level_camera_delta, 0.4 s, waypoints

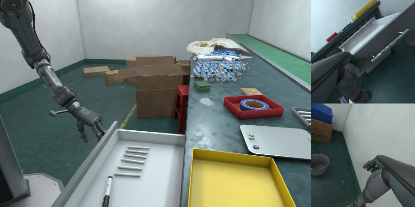R -558 260 -93, 0 100 0, 57 0 -82, 114, tips 18 -13 147, 25 124 148, 5 125 149, -15 125 145, -33 123 122. L -299 543 787, 13 99 -4, -93 14 34, 70, tips 18 -12 148, 28 -99 149, 7 -99 149, -12 -48 78, -25 -46 71. Camera 1143, -1 41 91, 100 1 0

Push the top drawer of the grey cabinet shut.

R500500500 L584503484500500500501t500500500i500500500m500499500r500500499l500500500
